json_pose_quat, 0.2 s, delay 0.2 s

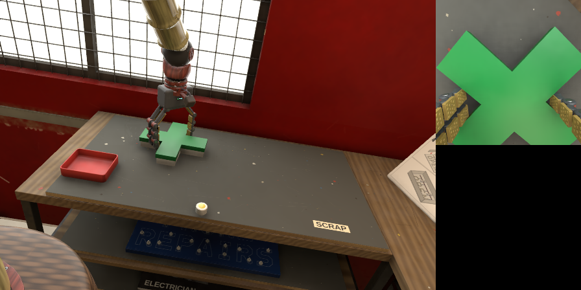R 692 -180 44, 0 0 -100, 62 -78 0, 115. Camera -134 -265 546, 85 -6 -52, 1 -99 13
{"arm": {"position": [0.692, -0.180, 0.044], "rotation": [0.001, -0.944, -0.330, 0.001], "gripper": 0.115}}

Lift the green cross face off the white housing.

{"arm": {"position": [0.692, -0.181, 0.065], "gripper": 0.106}}
